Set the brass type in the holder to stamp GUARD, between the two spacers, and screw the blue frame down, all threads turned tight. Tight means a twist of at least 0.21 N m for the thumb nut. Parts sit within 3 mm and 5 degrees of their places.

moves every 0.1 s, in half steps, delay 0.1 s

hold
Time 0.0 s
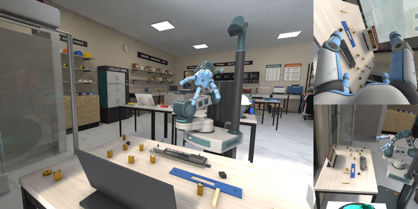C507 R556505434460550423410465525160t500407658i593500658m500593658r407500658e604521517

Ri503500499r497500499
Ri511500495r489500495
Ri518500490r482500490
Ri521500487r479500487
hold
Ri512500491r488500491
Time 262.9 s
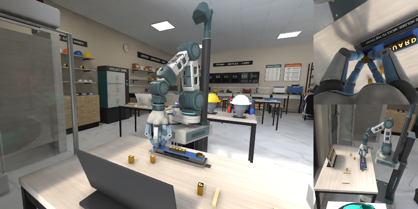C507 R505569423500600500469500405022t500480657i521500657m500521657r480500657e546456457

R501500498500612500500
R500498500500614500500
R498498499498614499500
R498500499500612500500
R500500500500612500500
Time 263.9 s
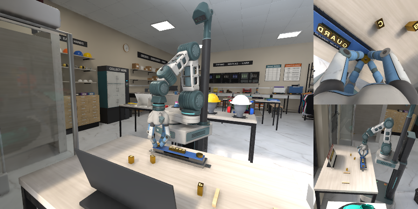C507 R505569423500600501429499570022t500480657i521500657m500521657r480500658e545456457

R500498500499614502500
R498500499500612500500
R498500499500612500500
R500498500500612500500e506506502
R500498500500588500500
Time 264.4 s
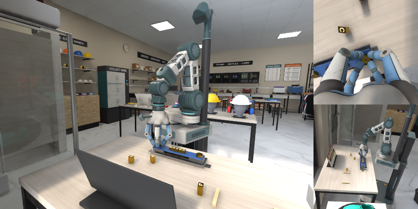C507 R505569423500600500532500595022t500480656i521500657m500521657r480500658e546456457

R500498500500546500500
hold
Rt500506497i487500494m500488494r514500493
Rt500505498i489500496m500490496r512500495
Rt500504499i492500497m500492497r509500496
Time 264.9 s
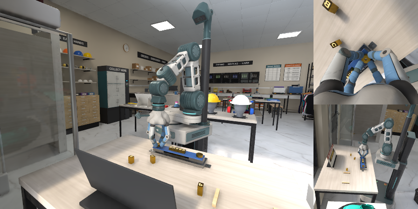C507 R505569423500600501559499581023t500479657i521500658m500521657r480500658e546456457

Rt500501500i497500499m500497499r503500499
Rt500499500i501500500m500501500r499500500
Rt500497500i503500500m500503500r497500500
Rt500497499i503500499m500503499r497500499
hold
Rt500499500i502500500m500502500r497500500
Rt500499501
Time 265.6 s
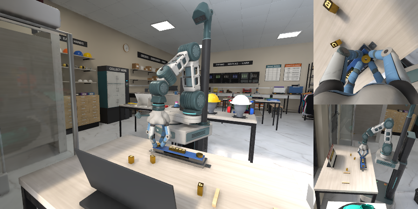C507 R505569422500600500559499581030t500476656i525500657m500525657r476500657e546456457

R500500500500498500500t500499501i501500500
R499502502500484500500
R499502502500466500500t500499500m500501500
R500502500500434500500
R500500500500406500500
R500500500500394500500
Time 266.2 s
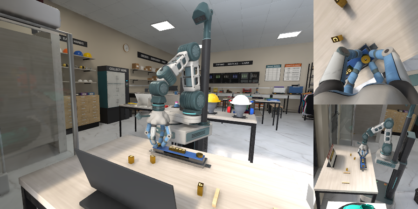C507 R505570423500600500536500593033t500474657i526500657m500526657r474500658e546456457

R499500502500392500500
R500500500500390500500
R500498500500390500500
R498498499500390500500
R500500500500390500500
